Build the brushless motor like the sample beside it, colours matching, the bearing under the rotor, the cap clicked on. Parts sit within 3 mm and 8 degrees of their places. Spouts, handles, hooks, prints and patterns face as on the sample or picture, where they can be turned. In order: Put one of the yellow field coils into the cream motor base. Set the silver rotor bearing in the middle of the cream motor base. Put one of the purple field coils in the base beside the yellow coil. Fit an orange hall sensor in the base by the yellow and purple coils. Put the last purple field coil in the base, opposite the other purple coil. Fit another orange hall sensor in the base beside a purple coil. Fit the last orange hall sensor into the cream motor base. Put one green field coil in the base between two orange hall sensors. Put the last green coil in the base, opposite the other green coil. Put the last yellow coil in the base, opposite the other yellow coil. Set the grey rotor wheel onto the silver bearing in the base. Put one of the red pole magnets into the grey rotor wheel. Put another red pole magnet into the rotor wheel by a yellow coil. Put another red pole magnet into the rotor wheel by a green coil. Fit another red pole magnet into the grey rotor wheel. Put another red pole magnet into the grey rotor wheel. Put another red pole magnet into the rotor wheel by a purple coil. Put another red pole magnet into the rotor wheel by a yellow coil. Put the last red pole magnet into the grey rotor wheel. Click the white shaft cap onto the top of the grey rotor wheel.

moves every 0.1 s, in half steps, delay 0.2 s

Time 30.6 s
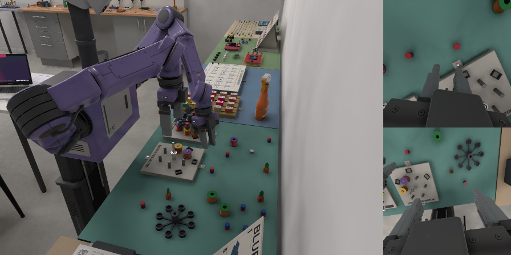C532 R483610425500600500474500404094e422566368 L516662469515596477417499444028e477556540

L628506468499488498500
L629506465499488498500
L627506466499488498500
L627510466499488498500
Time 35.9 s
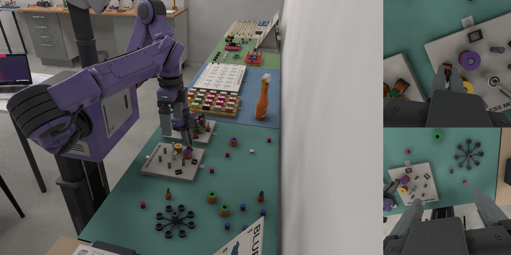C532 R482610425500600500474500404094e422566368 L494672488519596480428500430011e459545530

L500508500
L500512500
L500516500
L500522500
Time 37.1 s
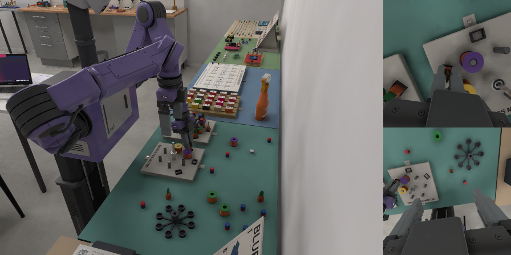C532 R482610425500600500474500404094e422566368 L494676488520596480428500430011e459546524

L498500501501500502510
L498500501500500500509
hold
L500500500500500500500
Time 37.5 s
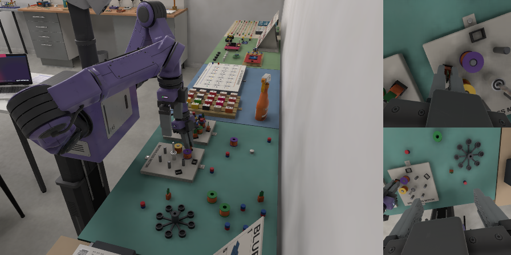C532 R483610425500600500474500404094e422566368 L494676488519596480428500430021e460546525

L500496500
L500478500
L500454500
L500432500500498500500
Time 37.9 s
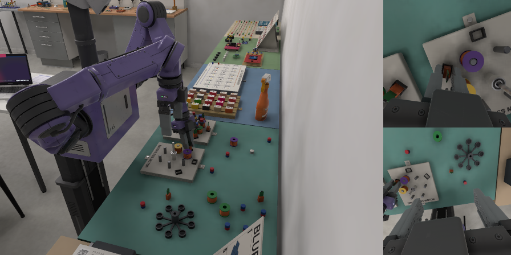C532 R482609425500600500474500404094e422566368 L494676488520596480428500430020e460546525

L507422503501496502500e483492609
L541434513505486507500
L579456523508478512500
L607488533509470516500
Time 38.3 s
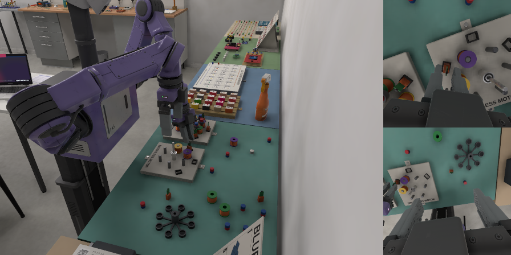C532 R482609425500600500474500404094e422566368 L494664488519596481430500429020e457544543

L620512537509468516532
L624526539510468515500
L624530539510468515500
L621530538509466513500
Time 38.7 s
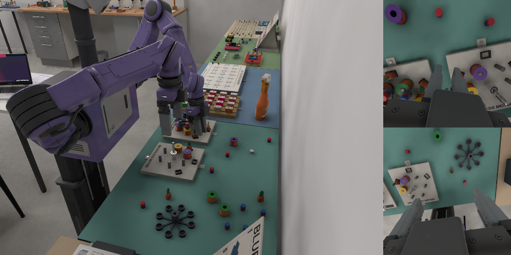C532 R483610425500600500474500404094e422566368 L512662494513598488443498418040e468551548

L620532537509466513500e574560481
L610538534509468513500e572564477
L597544528508472512500e565566475
L567544520507478507500e549554476
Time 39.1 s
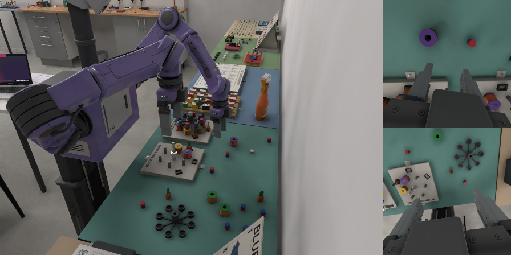C532 R482609425500600500474500404094e422566368 L531666500506600495458498409052e478558545

L540538512505486504500e532538480
L517524503
hold
hold
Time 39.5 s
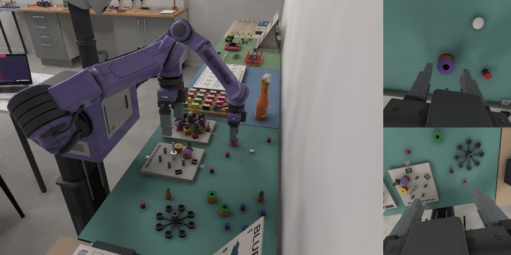C532 R483610425500600500474500404094e422566368 L544674504500600500472500404052e489569541

hold
hold
L497514499
L496526501500498500500
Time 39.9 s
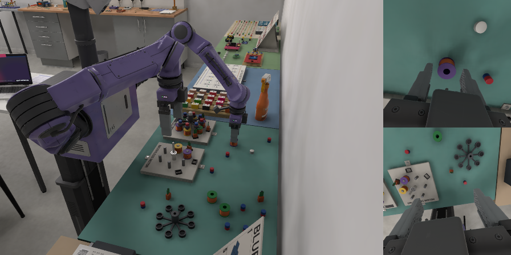C532 R482610425500600500474500404094e422566368 L545675504500600500473500404052e489569541

L496536501
L498534501
L500524500
hold
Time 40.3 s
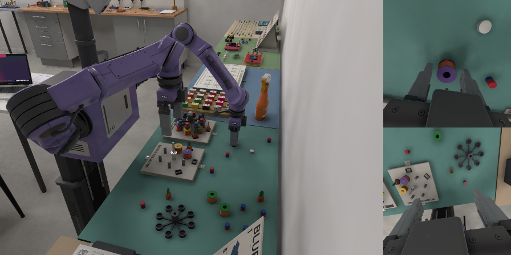C532 R482610425500600500474500404094e422566368 L544679504500600500473500404052e490570540

hold
L499500498
L499500498500500500471
hold
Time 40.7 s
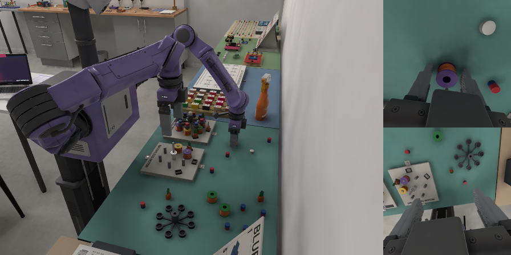C532 R482610425500600500474500404094e422566368 L544682504500600500473500404052e491572540

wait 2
L500498500
L498486501
L494470499
L476446490
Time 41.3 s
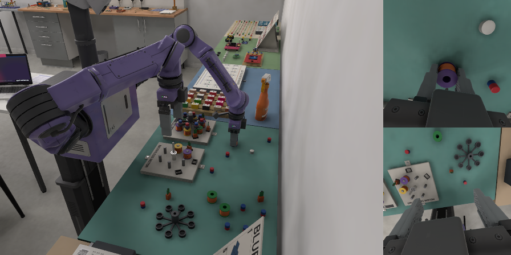C532 R483610425500600500474500404094e422566368 L544681504500600500473500404035e491571539

L452428480
L421426467
L400436457e437434497
L384448451e436438491
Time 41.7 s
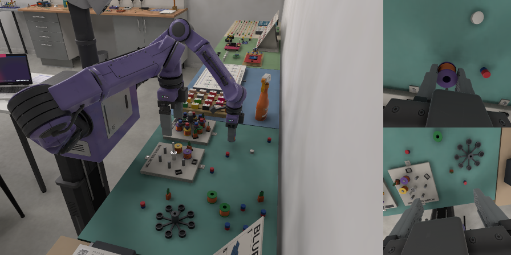C532 R483610425500600500474500404094e422566368 L537671501501600500473500404035e484563540

L380456449e433444488
L377460448e431448484
L377462448e431454484
L377460448
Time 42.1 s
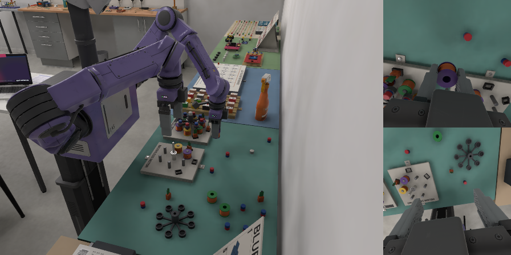C532 R482610425500600500474500404094e422566368 L517662492501600500473500404035e472552538

L377460448
L376462447
L375462448e440476497
L375464448e463486513
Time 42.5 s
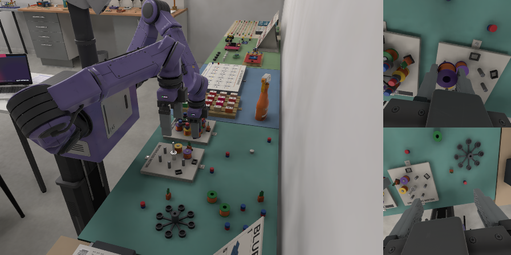C532 R482610425500600500474500404094e422566368 L496655483501600500473500404035e459545535

L377470448e488496521
L384498451e514506503
L395532456e535514476
L420568465e547522448
